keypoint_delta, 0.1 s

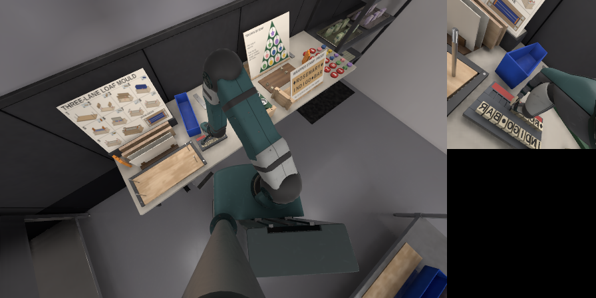R -106 829 431, -4 100 -2, -52 0 85, 4, tips 15 33 124, 16 59 125, 6 44 63. Base. Head -3 68. Camera 893, 0 93 37, 100 0 0

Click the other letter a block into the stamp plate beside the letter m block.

R502503498495500506500500498t504528488i506471486m500500500 B500500500
